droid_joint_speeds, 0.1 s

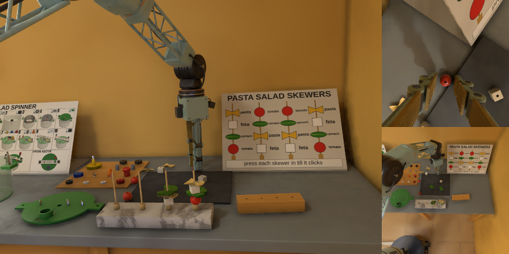R joints -31 57 68 0 55 40, 866 506 39, 0 0 -100, -15 -99 1, 39. Torso joints 155. Base. Camera 405 -496 404, 40 89 -21, 90 -42 -6

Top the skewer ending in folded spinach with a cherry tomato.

[0.00, 0.03, -0.02, 0.00, 0.00, 0.00, 0.78, 0.000, 0.000, 0.000, 0.00]
